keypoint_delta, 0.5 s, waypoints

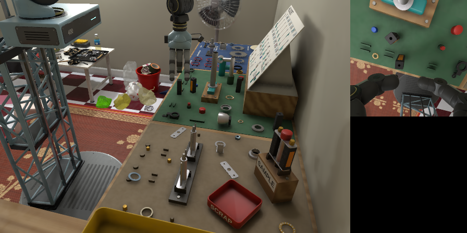R 21 460 1113, 0 100 -1, -1 -1 -100, 32, tips 0 -29 158, 30 125 156, 0 26 160, -30 124 157. Base. Camera 1359, 0 54 84, 100 0 0

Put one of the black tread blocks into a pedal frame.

R500542523504499497498500507t500500500i500500500m500500500r500500500 B500500500
